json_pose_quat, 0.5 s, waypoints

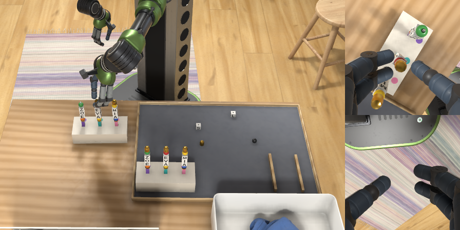R 73 -199 641, 0 -1 -100, 100 0 0, 27, tips 0 -23 145, 12 22 147, -12 22 147. L 600 320 988, 26 -16 -95, -39 -92 5, 20, tips 0 19 146, 12 -18 146, -12 -18 146. Base. Camera 1330 1181 2102, -54 -42 -73, -63 78 2
{"right": {"position": [0.073, -0.199, 0.641], "rotation": [0.003, 0.706, 0.708, -0.001], "gripper": 0.027, "thumb": [0.000, -0.023, 0.145], "index": [0.012, 0.022, 0.147], "middle": [-0.012, 0.022, 0.147]}, "left": {"position": [0.600, 0.320, 0.988], "rotation": [0.055, 0.968, -0.195, 0.146], "gripper": 0.020, "thumb": [0.000, 0.019, 0.146], "index": [0.012, -0.018, 0.146], "middle": [-0.012, -0.018, 0.146]}, "base": [0.000, 0.000, 0.000]}

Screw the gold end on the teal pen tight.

{"right": {"thumb": [0.000, -0.023, 0.146], "index": [0.012, 0.021, 0.147], "middle": [-0.012, 0.021, 0.147]}, "left": {"position": [0.602, 0.319, 0.996], "rotation": [0.014, 0.995, 0.085, 0.041]}}
